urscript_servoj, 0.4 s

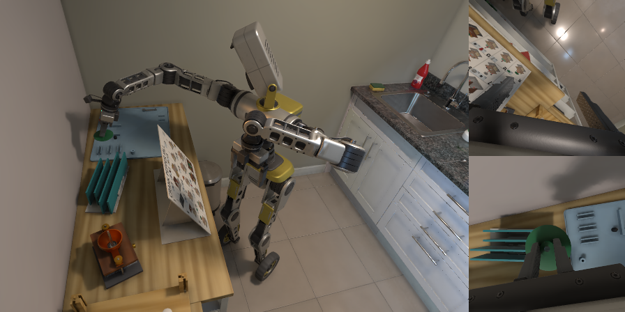R joints 113 64 -110 75 -95 77 42, 542 -496 229, 32 -19 -93, -52 -85 0, 23. L joints 131 45 -101 108 -57 98 -117, 364 172 343, 0 0 -100, 0 100 0, 110. Torso joints 479. Base. Camera 961 589 1047, -59 -47 -66, -68 73 8
servoj([1.9669, 1.1192, -1.9163, 1.3054, -1.6634, 1.3371, 0.7333]) # right
rq_move(201) # right
servoj([2.2946, 0.7819, -1.7674, 1.8915, -0.9895, 1.7166, -2.0381]) # left
rq_move(0) # left
set_torso([0.479])
set_base([0.000, 0.000, 0.0000])

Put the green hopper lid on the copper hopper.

servoj([1.9674, 1.1181, -1.9151, 1.3051, -1.6636, 1.3369, 0.7343]) # right
rq_move(252) # right
servoj([2.2952, 0.7812, -1.7673, 1.8923, -0.9890, 1.7171, -2.0373]) # left
set_base([0.000, 0.000, 0.2429])
